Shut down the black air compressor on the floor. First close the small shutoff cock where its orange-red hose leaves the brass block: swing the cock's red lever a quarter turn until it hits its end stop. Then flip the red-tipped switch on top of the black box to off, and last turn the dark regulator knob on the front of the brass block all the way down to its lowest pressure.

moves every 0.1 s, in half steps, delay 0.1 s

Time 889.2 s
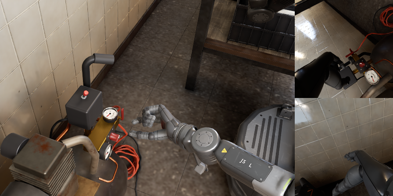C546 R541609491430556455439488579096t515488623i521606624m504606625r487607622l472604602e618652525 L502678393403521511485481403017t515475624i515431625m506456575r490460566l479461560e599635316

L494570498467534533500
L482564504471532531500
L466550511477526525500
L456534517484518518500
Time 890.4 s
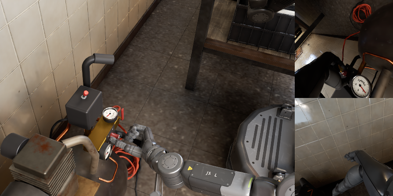C546 R541609491430556455439488579096t515488623i521606624m504606625r487607622l472604602e618652525 L488694398407500536468450419017t515475624i515430625m506456575r490460566l479461560e588647330

hold
Lt500495500i500504500
hold
Li500504500
Lt500496500i500504500
Lt500501500i500504500
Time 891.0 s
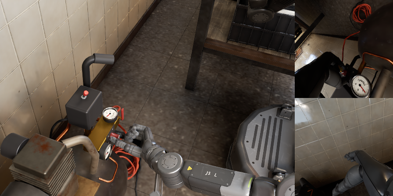C546 R541609491430556455439488579096t515488623i521606624m504606625r487607622l472604602e618652525 L488694398407500536468450419011t515472624i515434625m506457574r490460566l479461560e588647330

Lt500502500i500505500
Li501505500
Li501505500
Li500503500
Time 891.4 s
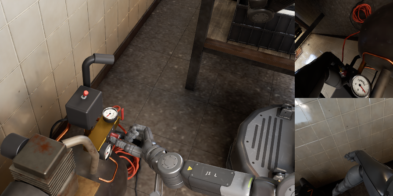C546 R541609491430556455439488579096t515488623i521606624m504606625r487607622l472604602e618652525 L488694398407500536468450419010t515473624i516439626m506457574r490460566l479461560e588647330

Lt501493499i501506498m500500499r500500499l500500499
Lt501482495i502516493m500500497r500500497l500500497
Lt503473490i505525488l501500497
L500496500510500496500t503473490i505526488m500500497r500500497
L502498500528500489500m500500497r500500497l501499497
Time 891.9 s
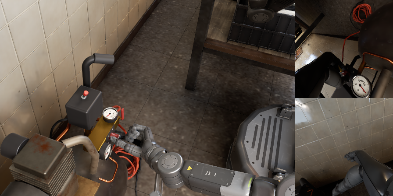C546 R541609491430556455439488579096t515488623i521606624m504606625r487607622l472604602e618651525 L488694399407500537468452418006t515470624i516441625m506456572r490460563l479461557e588648330

L502498500549500481500t502481494i504519492m500500497
L500498500567500474500t502479493i504521491m500500497r500500497
L500498500579500470500t504476492i504523490m500500497r500500497l500500498
L500500500583500468500t505474490i501526488m500500497l500500498
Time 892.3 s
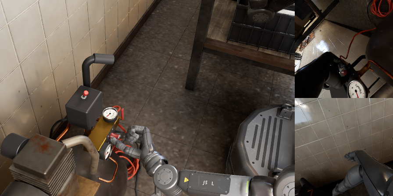C546 R541609491430556455439488579096t515488623i521606624m504606625r487607622l472604602e618652525 L488694398407500537463495407005t511469623i519442625m506456568r490460560l479460554e590655339

L500498500583500468500t509474490m500500497r500499497l500499498
L502496500583500468500i505525488m500500497l500499498
L500498500583498468500m500500497
L500500500581498468500
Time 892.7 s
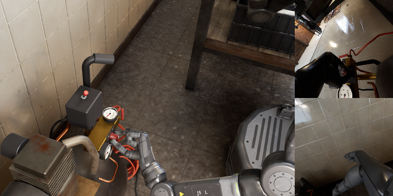C546 R541609491430556455439488579096t515488623i521606624m504606625r487607622l472604602e618651525 L488694398407500537469553421005t512469624i516442625m506456564r490459557l478459552e586660351

L500500500581500468500t509474490m500499498r500499499l500499499
L500500500581500468500
L502500500583500468500
L502500502583500466500t509475490r500498499
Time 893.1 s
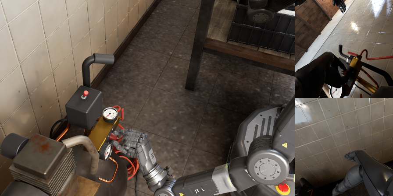C546 R541609491430556455439488579096t515488623i521606624m504606625r487607622l472604602e618652525 L488694398407499537485591462006t513469624i516441625m506455562r490458556l478458551e583663364

L502500502583500466500
L502500502581500466500
L502502502581500466500
L502500504583500468500
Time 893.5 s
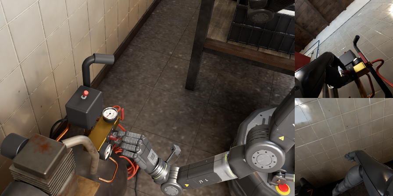C546 R541609491430556455439488579096t515488623i521606624m504606625r487607622l472604602e618652525 L488694398407500536507598517006t515469624i516441625m506455562r490457556l478458551e587666373

L502500504583500468500
L502500504583500466500
L504498504583502466500
L504498506583502468500
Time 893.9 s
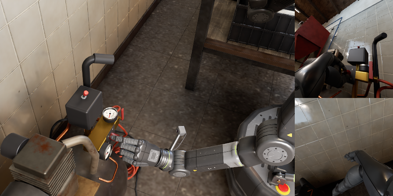C546 R541609491430556455439488579096t515488623i521606624m504606625r487607622l472604602e618652525 L488694398407500536526570567006t517469624i516441625m506455562r490457556l478458551e598669380

L504496506575500472500t503475491
L504496506559500478500e542502519
L502496506538502485500
L502496504518502492500
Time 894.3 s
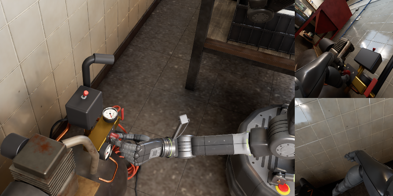C546 R541609491430556455439488579096t515488623i521606624m504606625r487607622l472604602e618651525 L488694398407499536534533588005t514468624i516441625m506455562r490457556l478458551e606669384

hold
L502498504
Lt508475490
Lt506481494i504520492
L504498504t502493499i501507498
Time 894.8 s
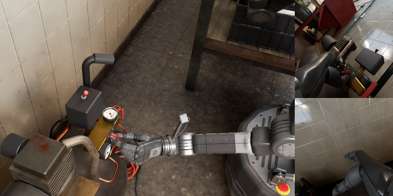C546 R541609491430556455439488579096t515488623i521606624m504606625r487607622l472604602e618652525 L488694398407500536534530589005t514468624i516441625m506455562r490457556l478458551e606669385

Lt499501500i499500500
L506496504t499501500i498499500
L508496502t500502499i499499499
L512498498t500503500i500499499
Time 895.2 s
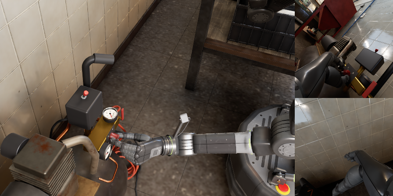C546 R541609491430556455439488579096t515488623i521606624m504606625r487607622l472604602e618652525 L489694398407500536534530589008t513470624i516437626m506455562r490457556l478458551e607669385

L520498493t500506500i499496499m500500502r500501501l500501501
L534498487t501510501i500489500r500501502
L549494481t501514501i500483500m500500505r500502506l501502505
L563490474t501512500m500501508r500501504l501501503e561496466
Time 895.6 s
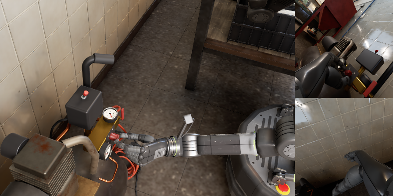C546 R541609491430556455439488579096t515488623i521606624m504606625r487607622l472604602e618652525 L494694397407500536535530589019t514477624i515430625m506455564r490458557l478459552e614669383

L571484472i500493500m500502508r500503504l501501506e563492450
L569480472m500501506r500501505l500501504e558488439
L559476478m500500503l500501504e546486439
L547478481l500500502e533486445
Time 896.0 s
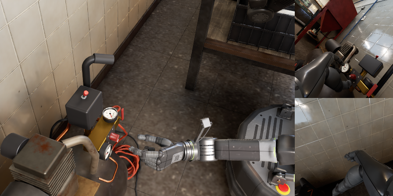C546 R541609491430556455439488579096t515488623i521606624m504606625r487607622l472604602e618652525 L507691391407500536534530589033t514487624i515420625m506457573r491460564l479461558e626667372

L532482487m500500501e521488457
L518490492r500500501e509492474
hold
L502498500
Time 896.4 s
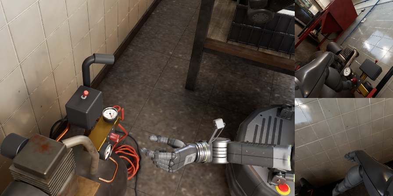C546 R541609491430556455439488579096t515488623i521606624m504606625r487607622l472604602e618651525 L512689389407500536534530589034t514487624i515420625m506457574r490460566l479461559e628666366

hold
hold
hold
hold
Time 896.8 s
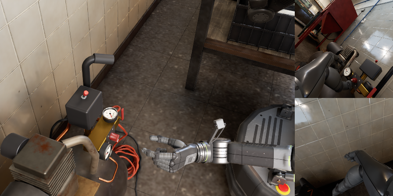C546 R541609491430556455439488579096t515488623i521606624m504606625r487607622l472604602e618652525 L512689389407500536534530589034t514487624i515420625m506457574r490460566l479461559e628666366

hold
hold
hold
hold
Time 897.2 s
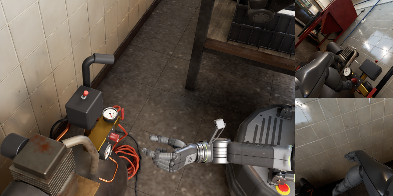C546 R541609491430556455439488579096t515488623i521606624m504606625r487607622l472604602e618651525 L512689389407500536534530589034t514487624i515420625m506457574r490460566l479461559e628666366

done
